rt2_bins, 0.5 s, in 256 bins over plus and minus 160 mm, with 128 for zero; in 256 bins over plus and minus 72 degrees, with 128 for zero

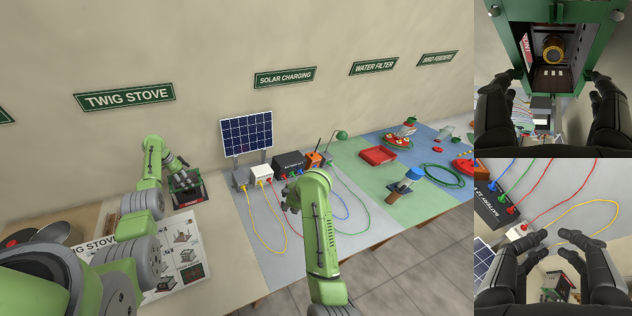R 544 -115 221, 41 8 -91, -91 9 -41, 15, tips 18 -16 146, 18 16 146, -18 15 147, -18 -16 147. L 656 379 139, 19 -32 -93, 85 52 0, 117, tips 18 67 148, 18 -66 148, -18 -74 147, -18 74 147. Base. Camera 116 15 813, 73 13 -67, 18 -98 0

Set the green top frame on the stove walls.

0 128 128 128 128 128 128 224 128 128 128 128 128 128 128 128 128 128 128 128 128 128 146 128 128 128 8 128 140 127 128 113 125 128 128 128 128 128 128 128 128 128
